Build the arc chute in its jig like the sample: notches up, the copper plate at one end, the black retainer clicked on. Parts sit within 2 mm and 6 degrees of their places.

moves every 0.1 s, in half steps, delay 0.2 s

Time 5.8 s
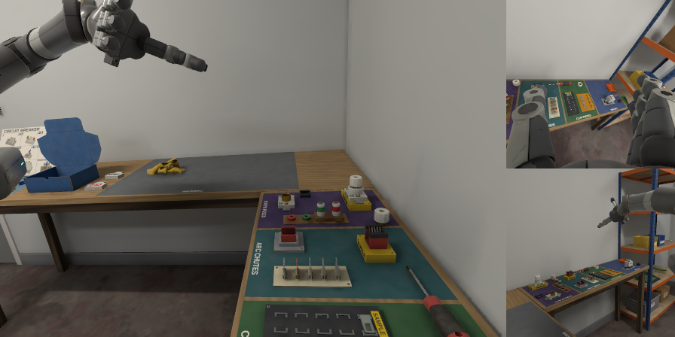C517 R461481382576531443452468418152t500408676i530590678m500590678r470590678e324467474

hold
Ri500503499r500503499
Ri500513494r500513494
Ri500520490r500520490
Ri500528483r500528483
Ri500521485r500521485
Ri500511491r500511491
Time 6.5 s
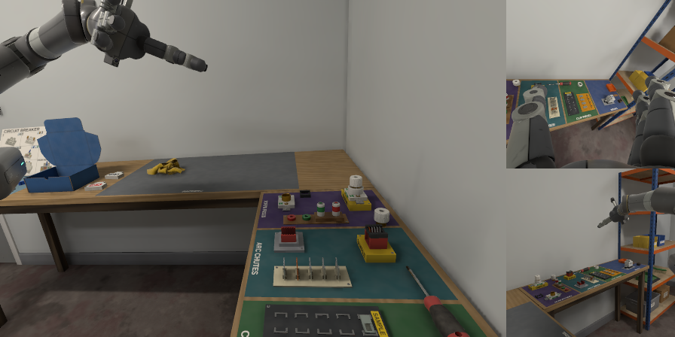C517 R461481382576531443452468418152t500408676i530606671m500590678r470606671e324467474

Ri500505496r500505496
hold
Rt500501500i500507494m500499500r500507494
R502502499t500509500m500491500
R502504499t500512500i500503497m500488500r500503497
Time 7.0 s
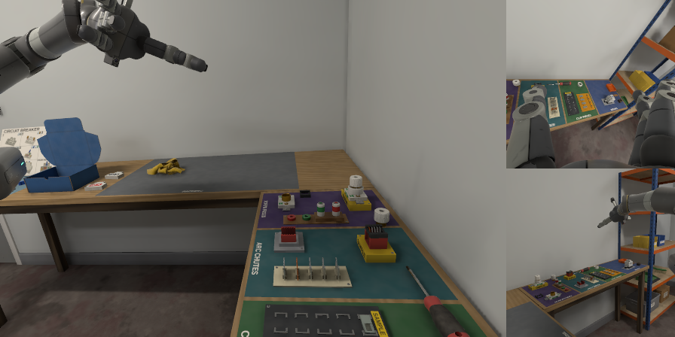C517 R461481382576531443452468418152t500407676i530620661m500590678r470620661e324467474

R502504499t500511499m500489499
Rt500509499m500490499
Rt500507500m500489500
Rt500507500m500488500
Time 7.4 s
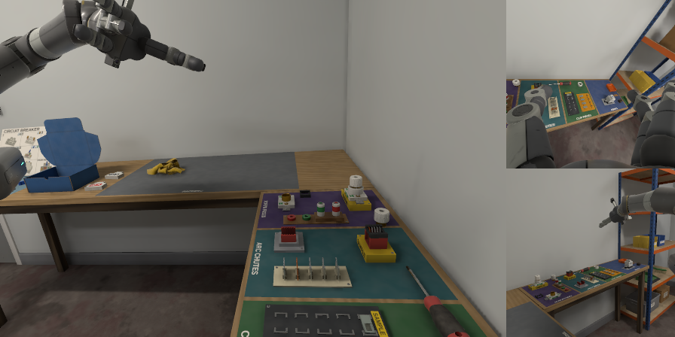C517 R461481382576531443452468418136t500419676i530624657m500578678r470624657e325466474

Rt500507500m500488500
Rt500507500m500488500 B501500500
Rt500508500m500488500 B509500502
Rt500508499m500488500 B522500506
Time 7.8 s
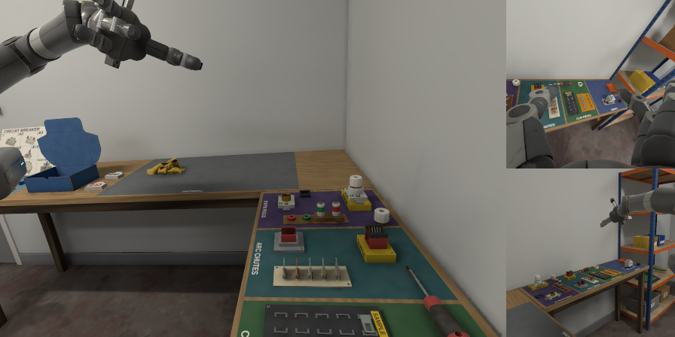C517 R461481382576531443452468418117t500426676i530625657m500566678r470625657e325466474

Rt500509500m500488500 B536500510
Rt500509500m500488500 B547501513
Rt500510500m500488500 B554501516
Rt500510500m500489500 B558501515
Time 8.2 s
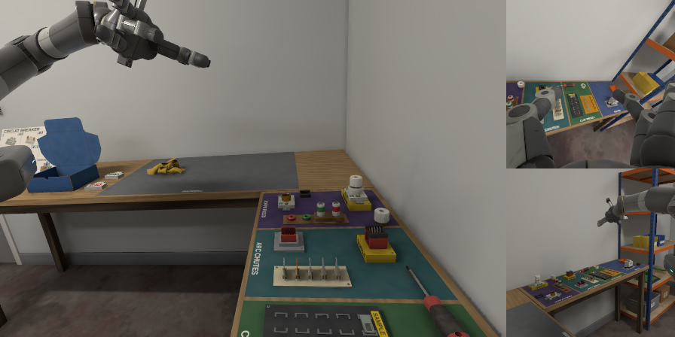C517 R466481387577531444453468418093t500435676i530625657m500551678r470625657e331466479

Rt500510500m500495500 B558501515
Rt500510500m500496500 B553501514
Rt500511500 B545501512
Rt500512500 B534500509
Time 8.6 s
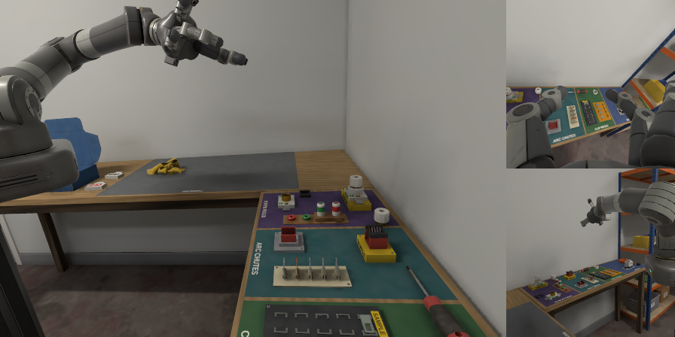C517 R489481409580531448458468415067t500446676i530625657m500537678r470625657e347466492

Rt500503500 B521500505
Rt500509498i500497503m500483496r500497503
Rt500505500i500501500m500499500r500501500
Rt500505500
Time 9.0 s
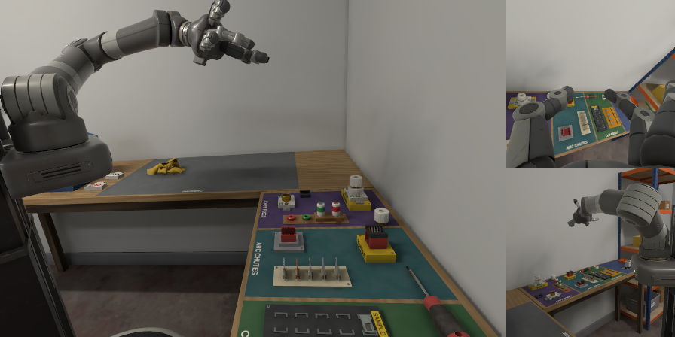C517 R501481423581531450460467414054t500457676i530625657m500535678r470625657e357467501

Ri500501499r500501499
hold
hold
hold
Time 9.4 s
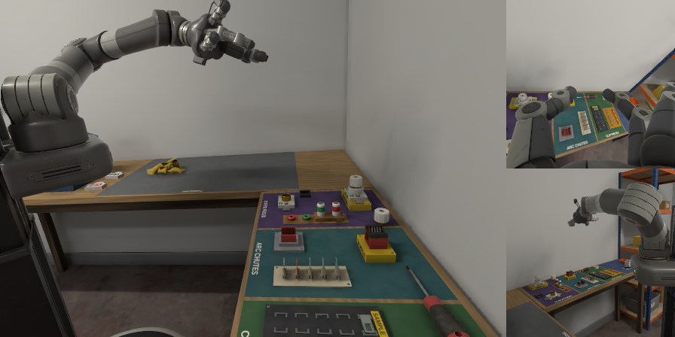C517 R501481422581531451460468414047t500463676i530624657m500533678r470624657e356466501

hold
R500500496496500502500
R500500488491500505500
R502500483487500505500
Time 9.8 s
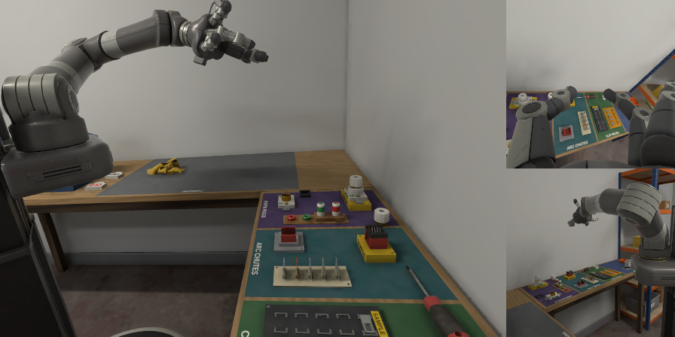C517 R501481422581531450460467414048t500463676i530623658m500534678r470623658e356466501

R503498480481500508500
R502498474476502511500e516504505
R502496470470502512500e518502504
R504496466466500516500
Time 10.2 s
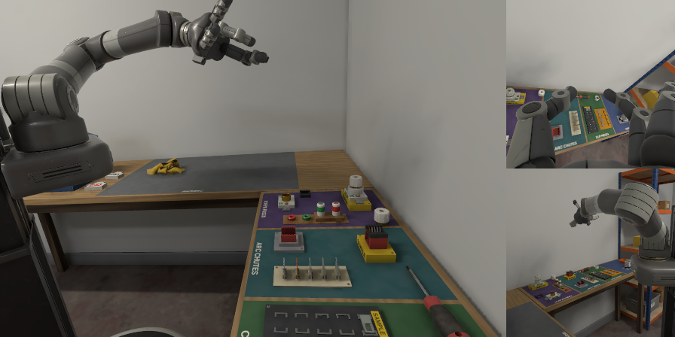C517 R501481418579529447462455419048t500463676i530623658m500534678r470623658e358466502

R505494463460500519500
R506494460457500521500
R507494462453498526500
R508494461450498530500
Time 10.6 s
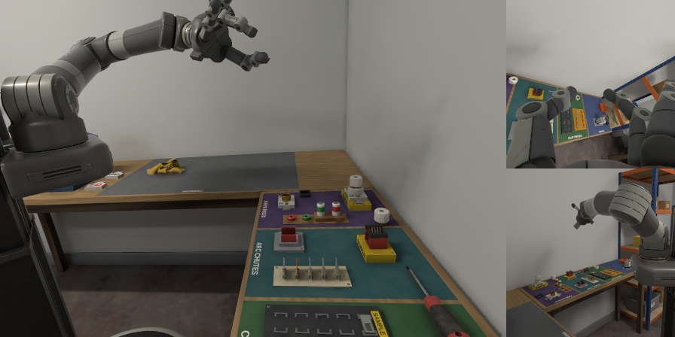C517 R502480410576523439470430436048t500463676i530623658m500534678r470623658e363466502

R513494461447496531500
R517494464444494535500
R519498467443494538500
R522502470441492541500
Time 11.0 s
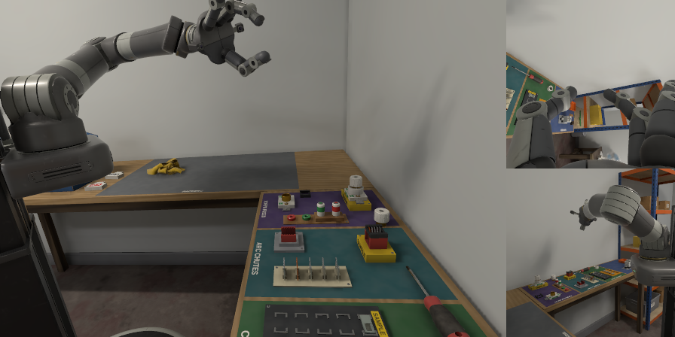C517 R504478403573516434487408464048t500463676i530623658m500534678r470623658e371466503

R527508474438490545500
R530514475438488550500e546496497
R531522478439484551500e547496495
R534534484441482555500e547496495
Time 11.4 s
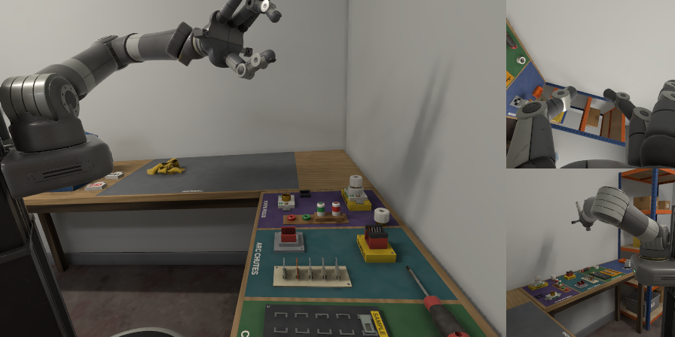C517 R510479395574508433525404515048t500463676i530623658m500534678r470623658e380466503

R534546486440480558500
R532556487442478561500
R527568487446474564500
R522578490449472564500e550494487
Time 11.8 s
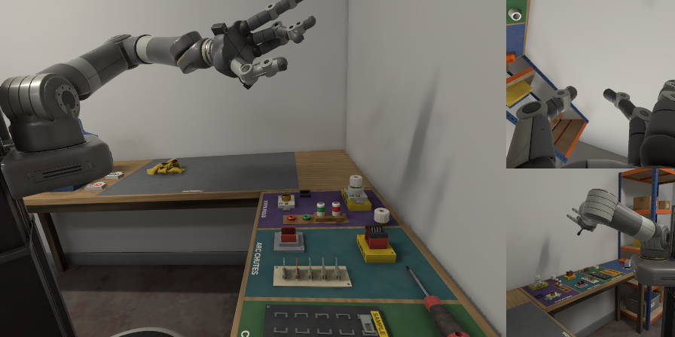C517 R517488392579511439554440559048t500463676i530623658m500534678r470623658e391466503

R515590490451470565500
R508600489456468565500
R502606478471470559500e563496477
R494608469485476552500e572502472
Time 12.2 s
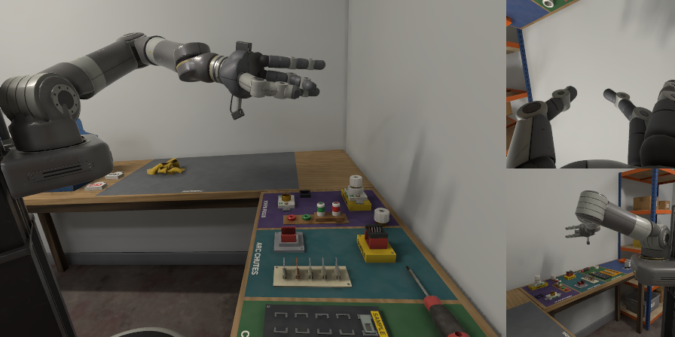C517 R521504390581526447556492582048t500463676i530623658m500534678r470623658e402466500

R489610467494480547500e576502468
R492594468502484538500e574500464
R497574470508488527500e571498459
R497566470512492523500e567496456
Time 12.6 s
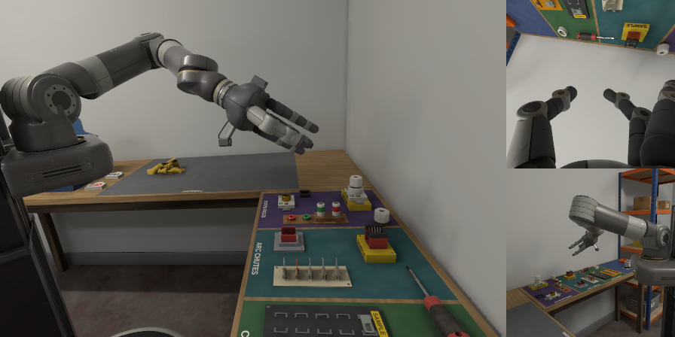C517 R520529384575551457535525590048t500463676i530623658m500534678r470623658e418468495

R494562472513494520500e564500454
R490560474515494519500e559500454
R487556475515494519500e557502453
R485552476514494517500e552502453
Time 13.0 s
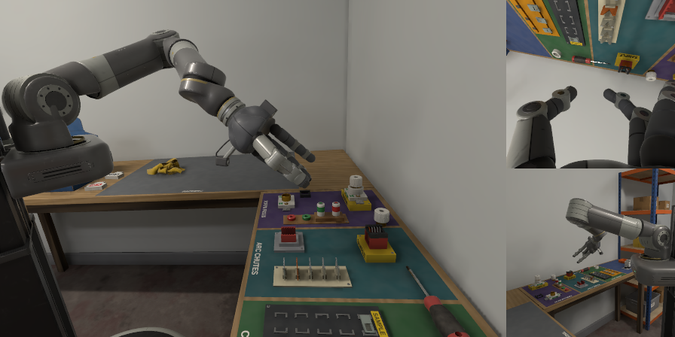C517 R519546377566568468523523595048t500463676i530623658m500534678r470623658e432469486

R481550478516494516500e549500453
R479546482515494515500e544504455
R477542483515496515500e539504458
R478538485514496513500e535504460
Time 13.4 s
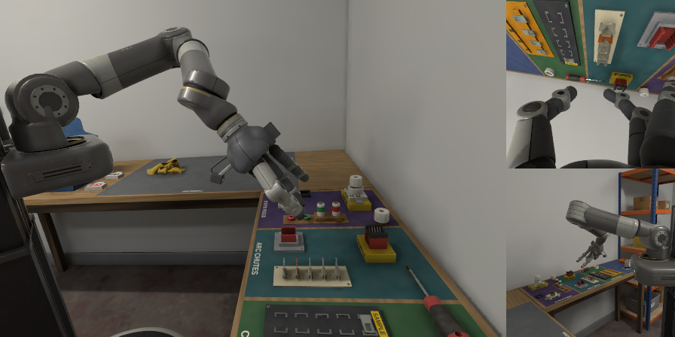C517 R515558373557579479516515598048t500463676i530623658m500534678r470623658e444469477

R479532486514496513500e532502462
R478530489513498511500e528504464
R479526491510498510500
R483522493509498509500
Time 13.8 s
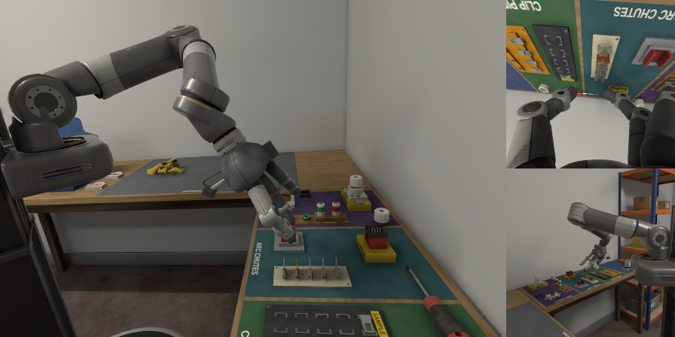C517 R511566370550585488512507599048t500463676i530623658m500534678r470623658e452470468

R485518494508498507500e516502475
R485514494507498505500e515504481
R488510495506500506500e511502483
R491508496505500504500e508502486
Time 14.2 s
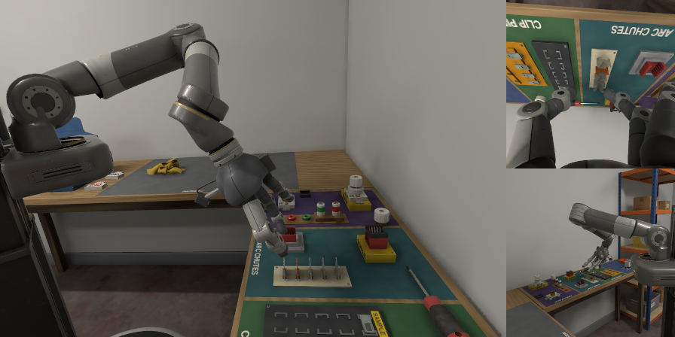C517 R506572368545589495510500599048t500463676i530623658m500534678r470623658e456471461

hold
R498502501
hold
hold
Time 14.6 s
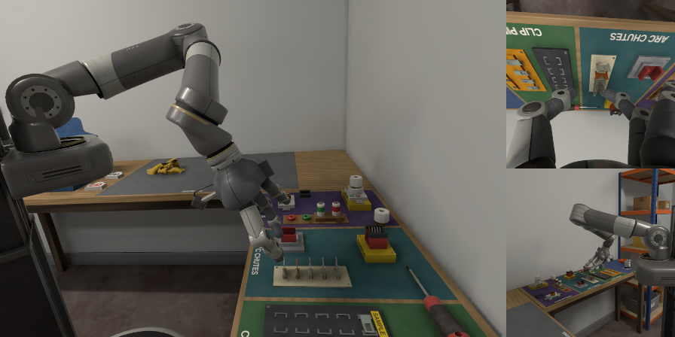C517 R504573368542591498510497599048t500463676i530623658m500534678r470623658e458471459

hold
R525512509504500507500
R552528520507500517500
R572542524508498523500e521532480
R579550528509498525500e528544471
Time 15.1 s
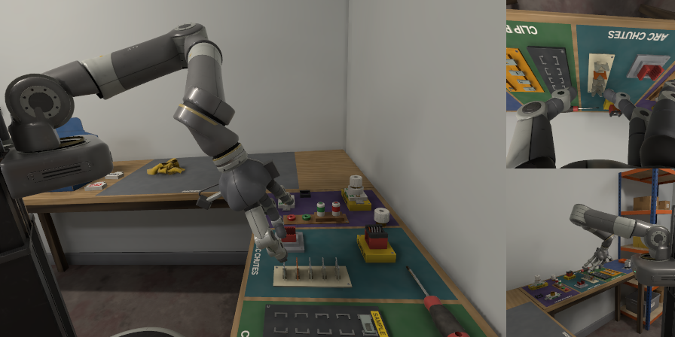C517 R508575370539592500510496599048t500463676i530623658m500534678r470623658e459472458

R554558520507500517500
R528556510
R509540504502500499500
R501522502
